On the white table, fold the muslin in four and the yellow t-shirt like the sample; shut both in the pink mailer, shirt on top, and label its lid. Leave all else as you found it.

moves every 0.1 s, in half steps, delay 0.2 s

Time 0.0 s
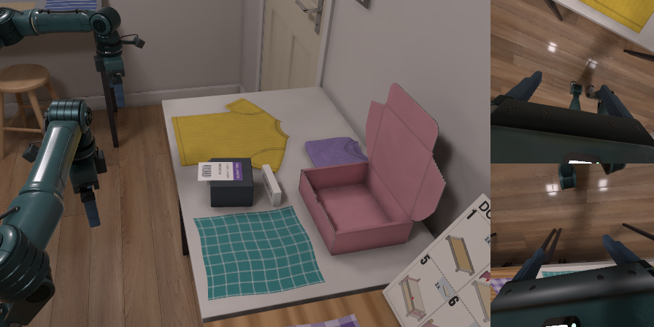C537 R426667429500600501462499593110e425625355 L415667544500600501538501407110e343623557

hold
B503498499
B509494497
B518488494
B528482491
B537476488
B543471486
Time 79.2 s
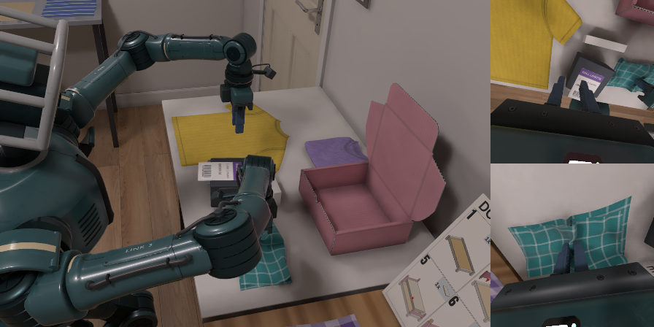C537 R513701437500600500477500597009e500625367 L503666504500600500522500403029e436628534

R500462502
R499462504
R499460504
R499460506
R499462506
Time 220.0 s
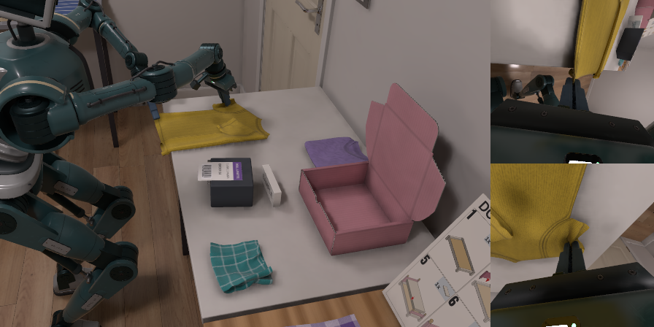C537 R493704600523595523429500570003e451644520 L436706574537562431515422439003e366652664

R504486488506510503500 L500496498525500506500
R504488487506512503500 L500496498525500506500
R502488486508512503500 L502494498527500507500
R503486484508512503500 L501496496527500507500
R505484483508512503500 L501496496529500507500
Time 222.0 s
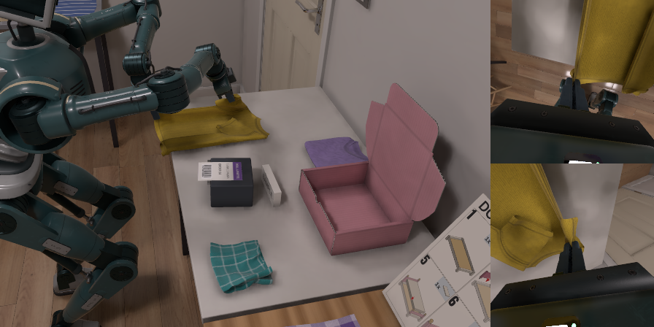C537 R497689582533586539479466592003e462633489 L438698566514595529522525406003e426630625

R506512477515516507500 L502506486521500506500e522492441
R506514477515516507500 L502506486521500506500e517478438
R506516477515516505500 L502506486519500505500e513474437
R504516478513514504500 L502506488519502505500e510484441
R503514480513514504500 L504506490519502505500e507486444
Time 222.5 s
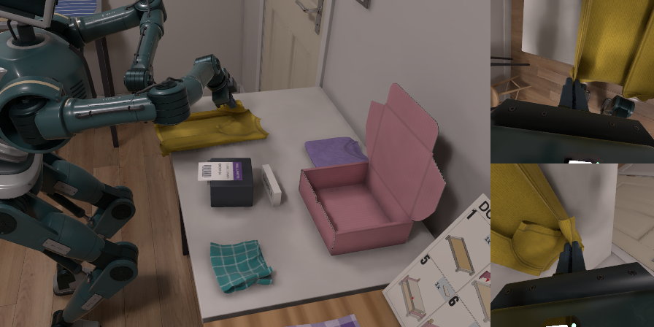C537 R499692575535581547496451587003e464635477 L439700562509586550521547414003e434626605

R505514481513514504500 L501506492517500505500e505488448
R505514481512512504500 L501504492514500502500e503490456
R505514481510510504500 L501504494512500502500e503498468
R503512482510508504500 L501504494510500504500
R503512482510508504500 L501504494510500504500
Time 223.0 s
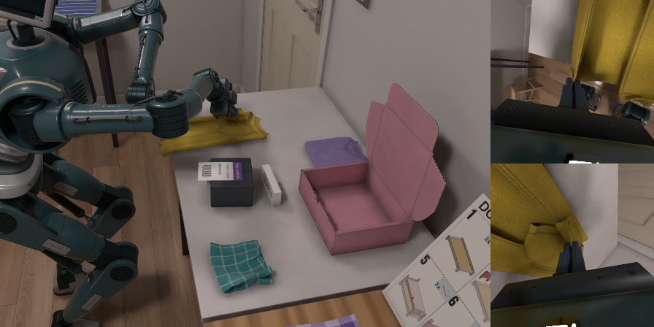C537 R500695570538577552507442581003e464639470 L440701560506578562519560422003e435624592

R503512484510508502500 L501504496510500502500
R505512485508508501500 L501504496508500501500
R505512485508508501500 L501504496508500501500
R502510486508508503500 L501504496508500501500
R502510488508508503500 L500502498508500503500
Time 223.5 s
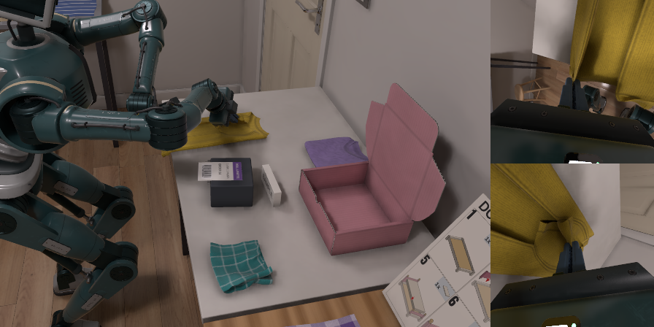C537 R501698566540574555514436576003e463642465 L440702559505574568517566427003e435625588

R504508488506506501500 L500502498506500503500
R504510490506506501500 L500502498506500501500
R502508490506504501500 L500502500506502501500
R501508492506504501500 L500502500
L500502500502500500500
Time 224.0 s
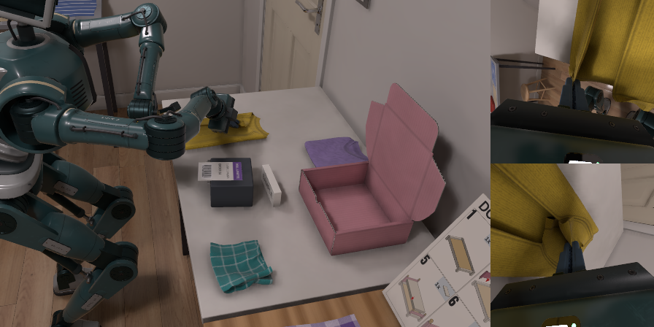C537 R502701563542571557520432571003e463645461 L440702559504569572516571431003e436627584

R500502498
hold
hold
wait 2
R502496502500500500510 L500496502500500500510
R502494502500500500512 L498492502500500500513
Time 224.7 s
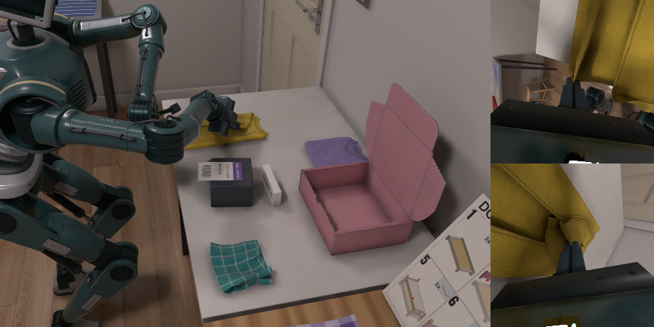C537 R502701562543570557520431569003e462647459 L440703559504568573516572432003e436628583

R500494500
R498496498500500500503 L496496499
R499498496 L494498497
R499498496 L494500497500500500503
R497498493 L493500495
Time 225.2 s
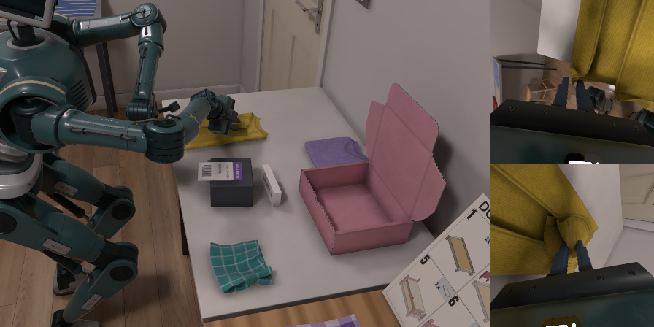C537 R502700562543570557520431569017e462646459 L439701559504568573516572432016e436627583

R498500489500500500503 L493500493
R496500487 L491500490
R496498487498502502504e497488491 L490500488500500500504e501502496
R496490485494506509500 L484496487496500499500e499494496
R496482485491510517504 L480494488490500496503e497486506
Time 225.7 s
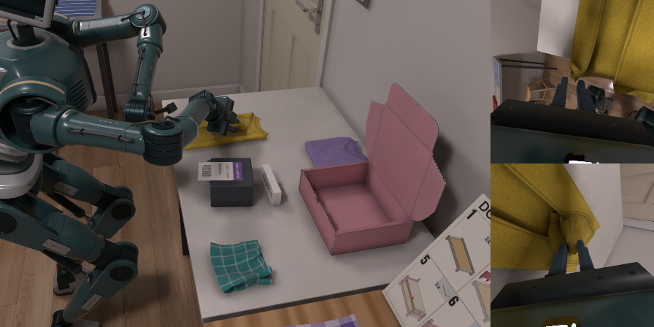C537 R501700559543570557521431569024e462646457 L437701557504568573516572432022e436627582

R498482488488512520500 L481492491487500496500
R497484493488512520500 L485492493486500498503
R498486498491516519500 L492492497484504497500
R500488502495522519503 L498492500482510499500
R501490506497524520500 L502490502480512499500
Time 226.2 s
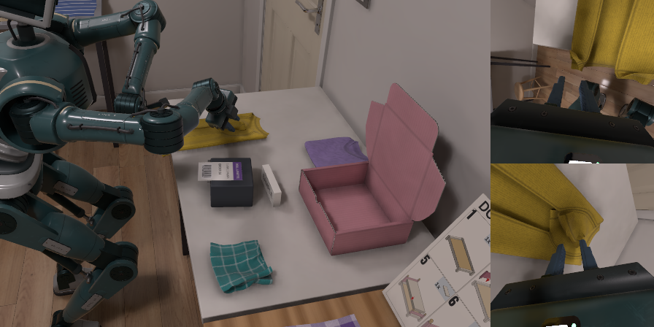C537 R500696556535581546540442571028e462639460 L433700554507576564517563424029e435624585

R500492510497526518500 L502490502480512499505
R500492512497526518500 L502490502478512498500
R500494512497526518500 L501490504480512499503
R502494514497526518500 L501488504480512499500
R501494516495524517504 L501488504480512499500
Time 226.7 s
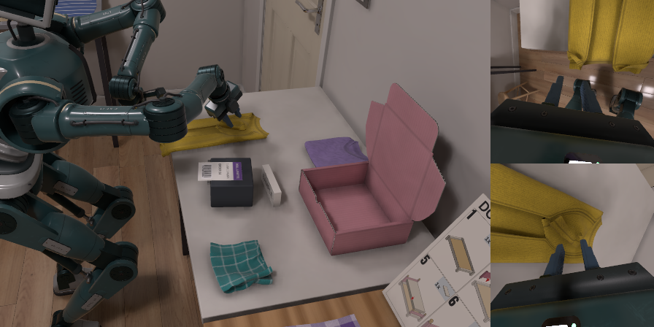C537 R500694559531588537562452562031e463637466 L433697555514586549509548413037e434621595

R501494518497524518500 L501490504480514499500
R501494518497526518500 L501490506480514499505
R504496515497526520500 L501490506480512499500
R504498515497524518503 L501492504480512499500
R502500514497524518500 L501494504480512501500
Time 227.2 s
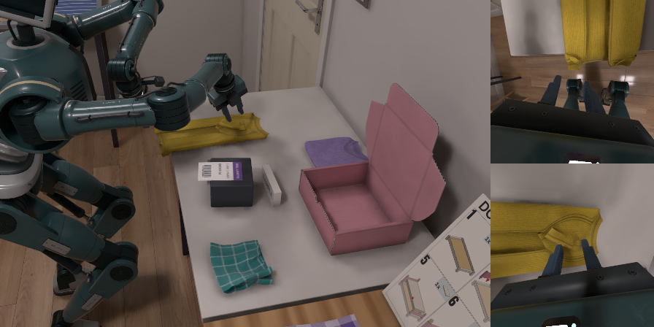C537 R501692563522593528582467546035e464636476 L433694556519593530498531405042e431620608

R500498514497526518500 L503496505480512501504
R502500512498526514500 L503496507477516502500
R502502511498528510500 L503496505477520504500e469516566
R502502511501528508500 L503498507477522506500
R502502511501528508500 L503498507477522506503
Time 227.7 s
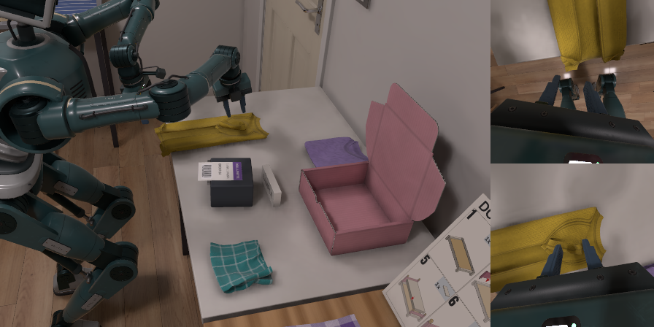C537 R501692566513597522595481525038e463636486 L434693557521597508484512402046e425623624

R505504509501528508500 L503498507476522508500
R502506511500530510500 L505498505476524508500
R505508509498530510500 L507498505475522506500
R502508511499528508500 L505498507475522506504
R503508509501528508500 L505498507476522508500
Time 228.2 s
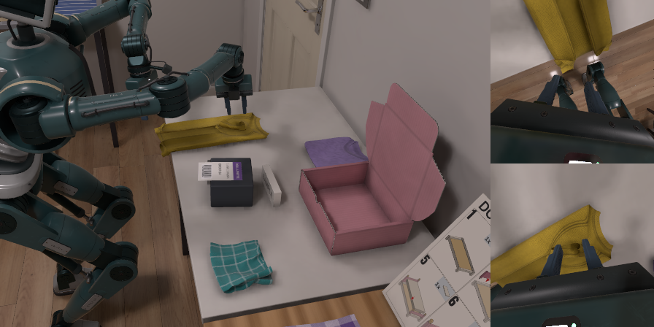C537 R502693569509598518600491496038e462638493 L435692559512597480462486409049e413632643

R505510509501528508500 L505498507476524508500
R505512509501528508500 L507498507477522506500
R503512509499526508500 L507500507477520506500
R501506504499516506500 L504500503485514504500
R502502502500506502500
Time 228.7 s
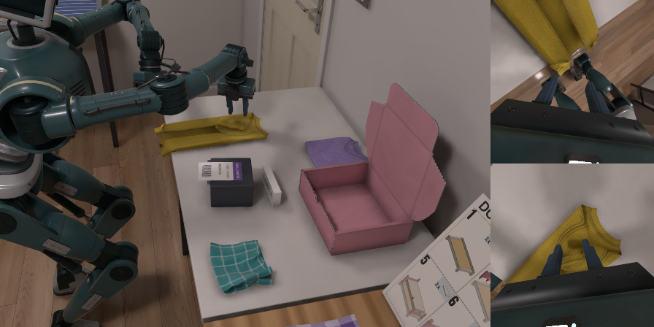C537 R503696572506598517596499472038e461639498 L436692561501592460448467422053e406639650

L500500500
hold
hold
R498504502
R495508505
R493512507
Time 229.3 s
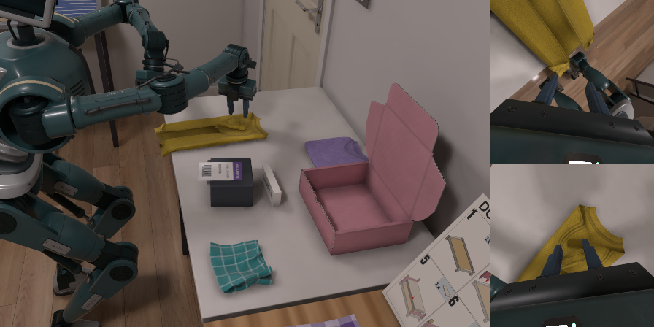C537 R503697572505599516595500468038e460640500 L436692561498590456445463426053e404642652

R491514507
R489516504502500498500
R489516502
R492514501
R492510499
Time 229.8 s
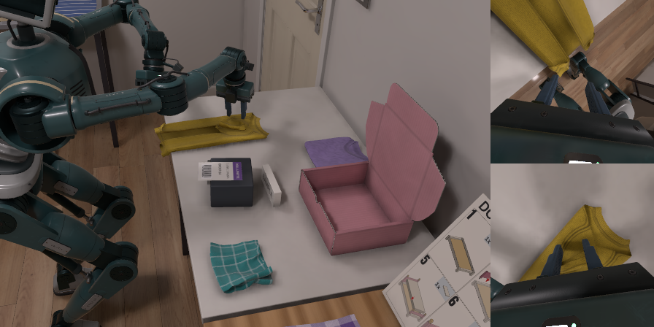C537 R501700574506598517595500468038e460642499 L436692561498590456445463426053e404642652

R490506496
R489504492
R492502485e506492479
R494500477e507488473 Le500494502
R492500472
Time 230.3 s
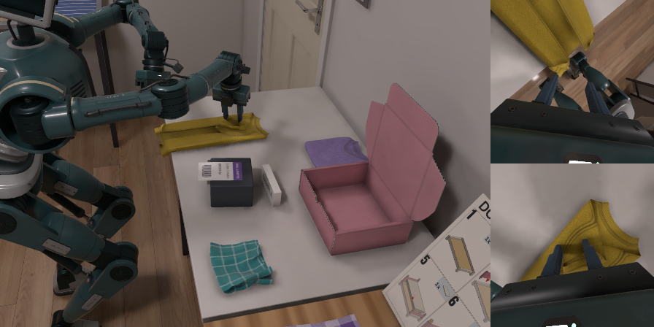C537 R498702573506598517595500468038e461641496 L436692561498590456445463426053e404642652

R491500470
R493502470
R493500470
R491500470
R491500470
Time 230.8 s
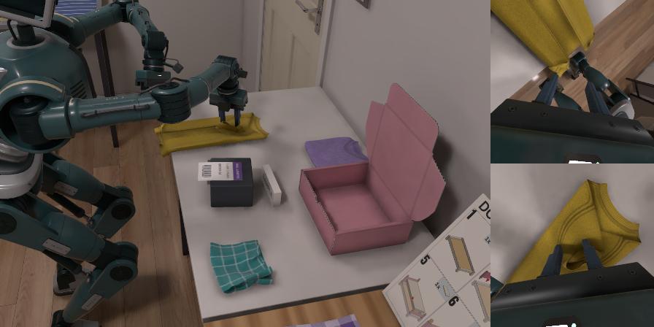C537 R496702565506598517595499468038e463639487 L436692561498590456445463426053e404641651

R491502472
R491502472
R490502474
R492500476500498500500
R491496478500496498500
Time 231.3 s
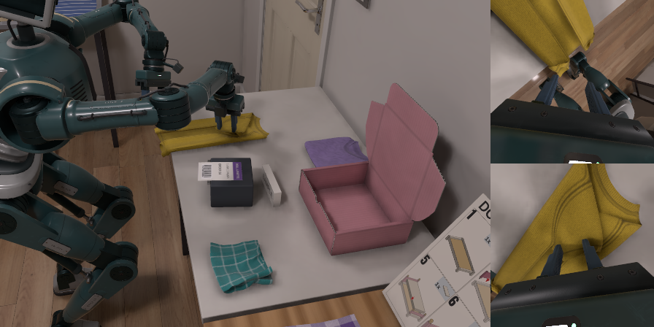C537 R494703558506598517595499468038e464639480 L436692561498590456445463426053e404641651

R493494481501492494500
R494490485499490492500
R496486487499490492500
R498482488499492492500
R498482489501492494503
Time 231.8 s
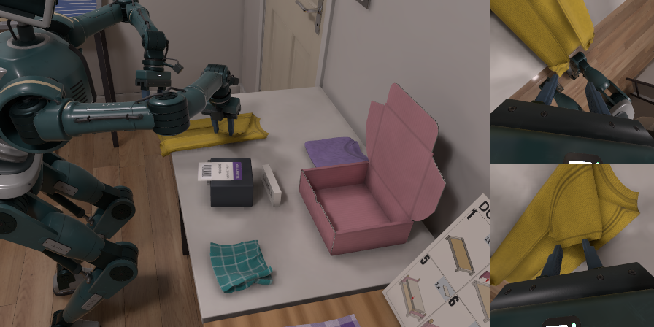C537 R492701553510598518596496472038e464637473 L436692561498590456445463426053e404641651

R497482491501492494500
R497486493501494494500
R499492496
hold
hold
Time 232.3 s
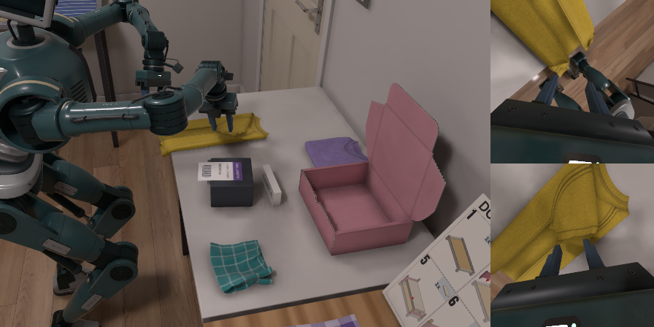C537 R491697550515597519597489479041e463634468 L436692561498590456445463426053e404641651

hold
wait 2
B503500500
B511502500
B518503500
B516502500
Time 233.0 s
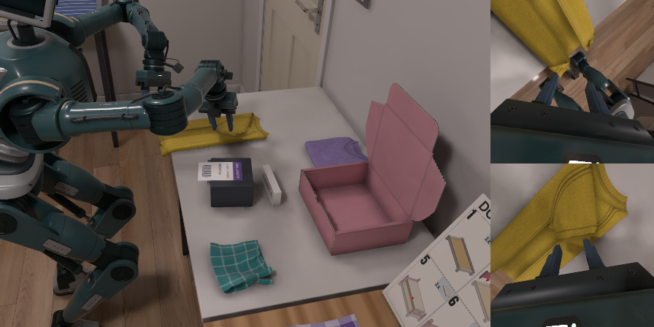C537 R493696550515597519597489479041e465634469 L438692561498590456445463426053e405641652

R500500500
hold
hold
hold
hold
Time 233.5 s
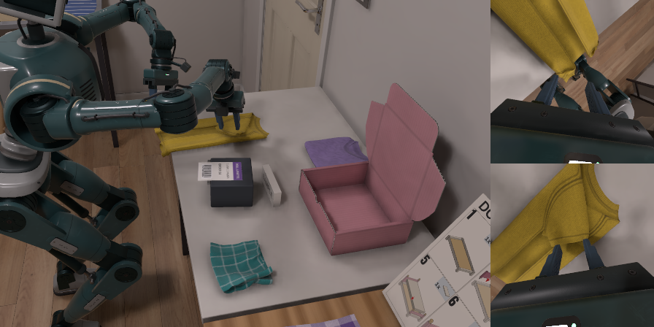C537 R496696552515597519597489480041e468634470 L442692563498590456445463426053e409641654

hold
R506500501500496500500 L506498503501504496500
R510502504502494502497 L513496506501510494500
R513502506502492502500 L517494507501512492500
R515502507504490503500 L519494507502514490497
R519502507503486505500 L525494510502516486500
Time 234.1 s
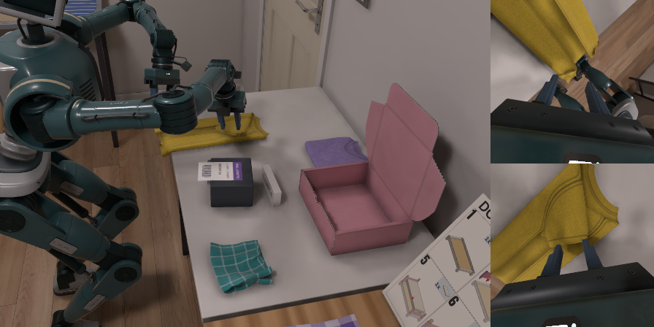C537 R498697552514597520598490482038e468634470 L444691564499590457440465428053e409641653

R521504506503486505500 L529494511504518487500
R523504508503486505500 L533496512504518487500
R523504508504484503500 L535496512503520484497
R525504508503484505500 L538496513503522484500
R527504509503484505500 L545496512505522485500
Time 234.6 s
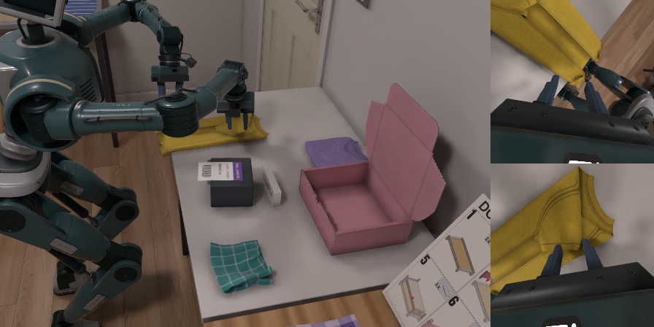C537 R503697554507597524600494494038e469638472 L451690566503591459426475438047e411641653

R527504509503482505500 L549498512505524483500
R527502509503482505500 L552498515503524480496e509500493
R525502508503484505500 L554498515503524480500e509498493
R525502508506486503500 L557500514503524480500e514498488
R525504508504486503500 L559500514503526480500
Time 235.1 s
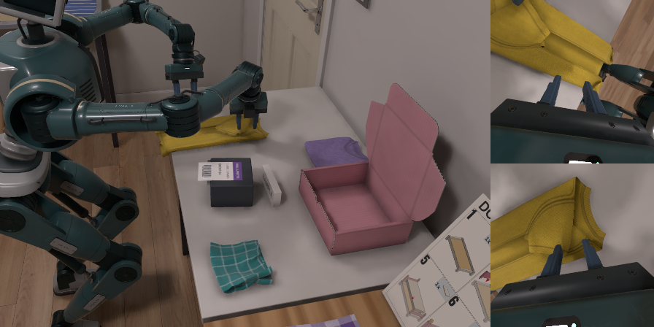C537 R511698556499596528599498510038e470642478 L464689570509592461411490455043e413642651

R523504508503486505497 L560500514505524483497
R519502507504488503500 L560502514504514490500
R517502505502488502500 L565506513504504499500
R515502505502490502500 L567512511504500503500
R512502504502492502500 L565516509503500505500
